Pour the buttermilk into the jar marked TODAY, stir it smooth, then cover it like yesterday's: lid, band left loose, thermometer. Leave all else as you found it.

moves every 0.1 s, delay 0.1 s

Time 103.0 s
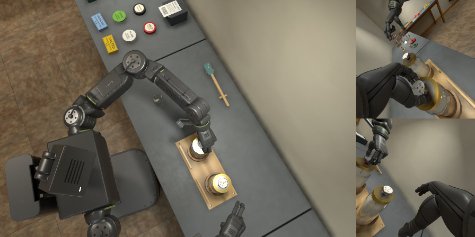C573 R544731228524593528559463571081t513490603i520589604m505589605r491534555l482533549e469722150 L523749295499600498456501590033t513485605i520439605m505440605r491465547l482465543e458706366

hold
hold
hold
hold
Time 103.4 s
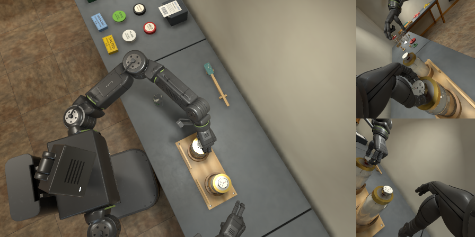C573 R544731228524593528559463571081t513490603i520589604m505589605r491534555l482533549e469722150 L523749296499600498456501590033t513485605i520439605m505440605r491465547l482465543e458706366

hold
Lt501484497i499509498m500507498r500499500
Lt500495500i500502500m500502500r500499500
L499499501t500501500i500499500m500499500r500501500
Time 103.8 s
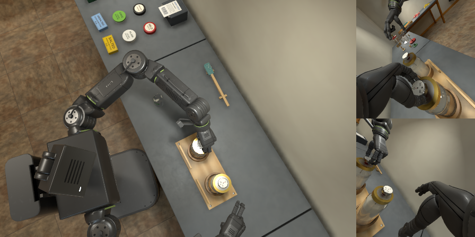C573 R544731228524593528559463571081t513490603i520589604m505589605r491534555l482533549e469722150 L523749296499600498456501590034t513486605i520439606m505440605r491464547l482465543e458706366

Lt500501500i500498500m500499500r500501500
Lt500501500i500498500m500498500
Lt500502500i500498500m500498500
Lt500505500i500494500m500493500r500500501l500500501
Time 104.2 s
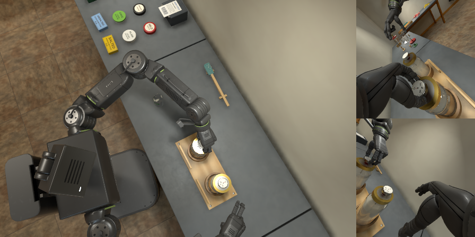C573 R544731228524593528559463571081t513490603i520589604m505589605r491534555l482533549e469722150 L523749296499600498456501590038t513488605i520437606m505437606r491465547l482465543e458706366

Lt500509500i500489500m500488500r500500503l500501503
Lt500511500i500487500m500487500r500499504l501503504
Lr500501505l500501503
Lt500504499r500500503l501502503
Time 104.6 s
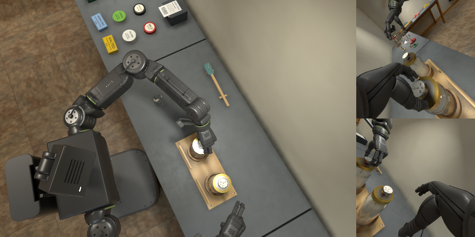C573 R544731228524593528559463571081t513490603i520589604m505589605r491534555l482533549e469722150 L523749296499600498456501590063t513499605i520423606m505424606r492466552l482467546e458706366

Lr500500503
Lr500500502l501501502
hold
Lr500500501l500500501
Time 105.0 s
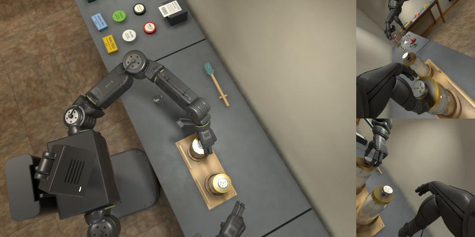C573 R544731228524593528559463571081t513490603i520589604m505589605r491534555l482533549e469722150 L523749296499600498456501590064t513499604i520423606m505423606r492466554l482468549e458706366

Lr500500501
hold
Ll500499501
Lr500501501
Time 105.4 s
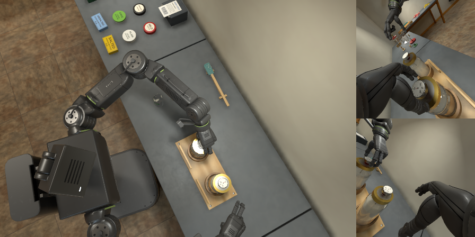C573 R544731228524593528559463571081t513490603i520589604m505589605r491534555l482533549e469722150 L523749296499600498456501590064t513499604i520423606m505423606r492466555l482468550e458706366

hold
Lm500499500
L498497500t500506501i500494500m500493500
L498494500t500511499i500491499m500488499
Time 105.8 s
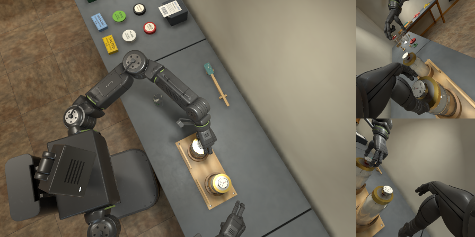C573 R544731228524593528559463571081t513490603i520589604m505589605r491534555l482533549e469722150 L523748296499600498456501590067t513501604i520421606m505421606r492467556l482467550e458706366

L498486501i500492499
L497478502i500494499
L489471508i500496499
L479468514
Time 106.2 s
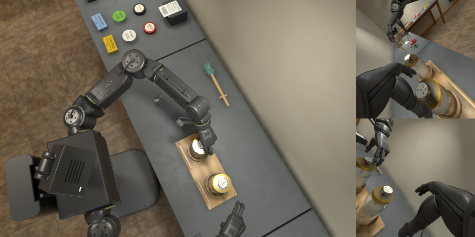C573 R544731228524593528559463571081t513490603i520589604m505589605r491534555l482533549e469722150 L522742296499600498456501590081t513510603i520411604m505411605r492467556l482467550e457704366

L464471525t500501500e470489525
L452475534e459492533
L442481541e448495538
L438484544
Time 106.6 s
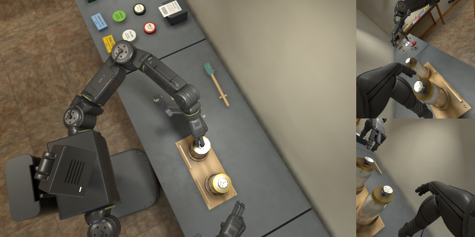C573 R544731228524593529559463571081t513490603i520589604m505589605r491534555l482533549e469722150 L508733306500600498456502590081t512511603i520413605m505411605r492467556l482467550e444700377

L439486543
L442487540
L453490533
L465493525
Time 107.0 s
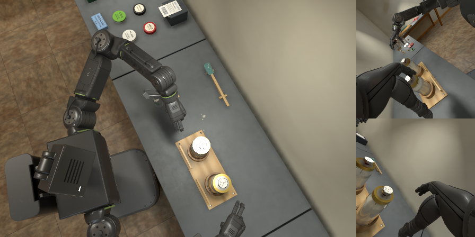C573 R544731228524593528559463571081t513490603i520589604m505589605r491534555l482533549e469722150 L488728321500600498456502590081t512511603i520413605m505411605r492467556l482467550e425703388

L479496515
hold
hold
hold
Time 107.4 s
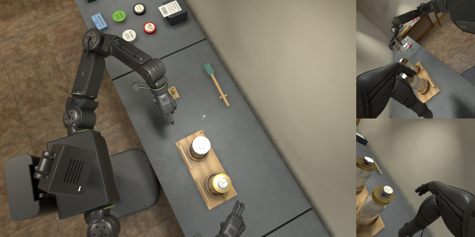C573 R544731228524593528559463571081t513490603i520589604m505589605r491534555l482533549e470722150 L484728324500600498456502590081t512511603i520413605m505411605r492467556l482467550e419705390

hold
hold
hold
hold
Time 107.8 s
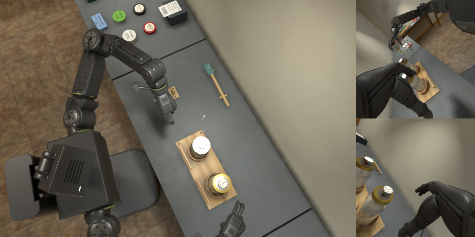C573 R544731228524593528559463571081t513490603i520589604m505589605r491534555l482533549e470722150 L484728324499600498456501590081t512511603i520413605m505411605r492467556l482467550e420705390

hold
hold
hold
hold
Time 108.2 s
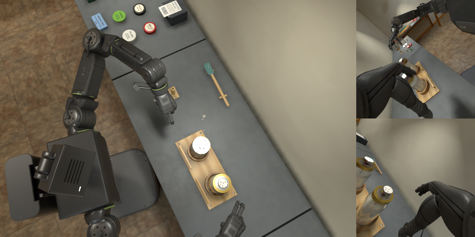C573 R544731228524593528559463571081t513490603i520589604m505589605r491534555l482533549e470722150 L484728324499600498456501590081t512511603i520413605m505411605r492467556l482467550e420705390

hold
hold
hold
hold
